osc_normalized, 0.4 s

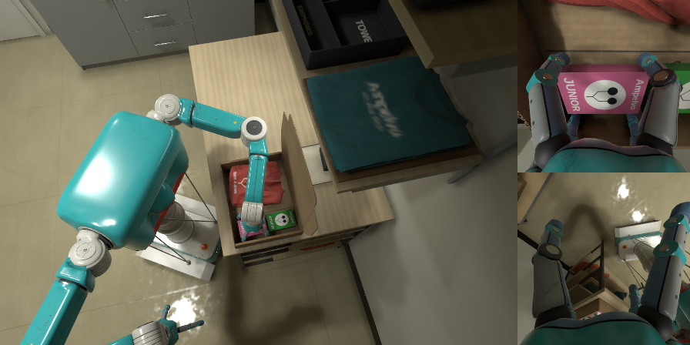R 339 -397 168, 0 0 -100, -58 82 0, 126, tips 0 -73 123, 95 0 109, 0 73 123, -96 0 109. L 455 26 26, 0 0 -100, 24 97 0, 116, tips 0 65 123, 65 0 123, 0 -65 123, -65 0 123. Base. Camera 565 -233 1226, -13 37 -92, 95 32 0

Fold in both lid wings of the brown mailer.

[0.000, 0.000, 0.000, 0.000, 0.000, 0.000, -1.00, 0.000, 0.000, 0.000, 0.000, 0.000, 0.000, 0.000, 0.000, 0.000, 0.000, 0.000, 0.000, 0.001, 0.006, 0.224, 0.000, 0.000, 0.000, -0.84, 0.000, 0.000, 0.000, 0.000, 0.000, 0.000, 0.000, 0.000, 0.000, 0.000, 0.000, 0.000, 0.000, 0.000, 0.000]
